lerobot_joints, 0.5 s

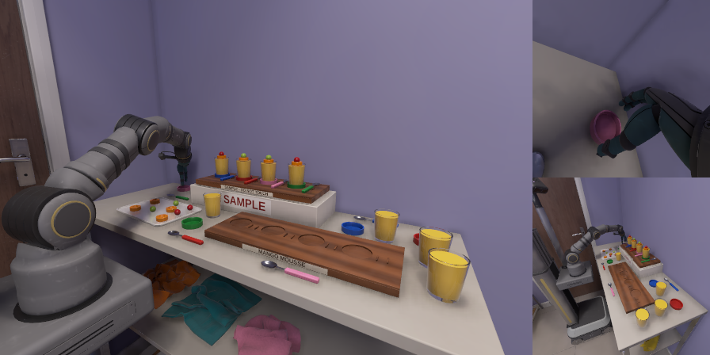R joints -12 52 25 53 -9 43 -18, 609 307 39, 0 0 -100, 71 71 0, 73, tips 13 -3 104, 20 82 105, 5 82 105. Torso joints 439. Base. Camera -98 -551 283, 83 51 -21, 52 -85 0
{"j1.pos": -12.5, "j2.pos": 52.2, "j3.pos": 25.4, "j4.pos": 52.7, "j5.pos": -9.1, "j6.pos": 43.0, "j7.pos": -17.8, "grip.pos": 90, "thumb_x.pos": 12.9, "thumb_y.pos": -3.3, "thumb_z.pos": 104.3, "index_x.pos": 19.9, "index_y.pos": 81.9, "index_z.pos": 105.4, "middle_x.pos": 5.2, "middle_y.pos": 82.2, "middle_z.pos": 105.2, "t1.pos": 439.4, "forward.pos": 0.0, "left.pos": 0.0, "turn_left.pos": 0.0}

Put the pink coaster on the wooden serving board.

{"j1.pos": -12.4, "j2.pos": 52.6, "j3.pos": 25.3, "j4.pos": 53.4, "j5.pos": -9.2, "j6.pos": 41.7, "j7.pos": -17.9, "grip.pos": 81, "thumb_x.pos": 12.9, "thumb_y.pos": 4.7, "thumb_z.pos": 105.3, "index_x.pos": 20.0, "index_y.pos": 78.9, "index_z.pos": 105.4, "middle_x.pos": 5.2, "middle_y.pos": 79.2, "middle_z.pos": 105.2, "t1.pos": 439.4, "forward.pos": 0.0, "left.pos": 0.0, "turn_left.pos": 0.0}
